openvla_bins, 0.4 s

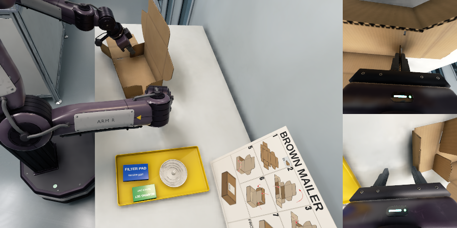R -53 9 821, -6 28 96, -26 -93 26, 64. L -186 -299 996, 33 32 89, -40 -81 44, 4. Base. Camera 1589, 16 -54 -83

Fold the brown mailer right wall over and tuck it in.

129 124 127 128 127 128 150 128 128 128 128 128 128 0 128 128 128
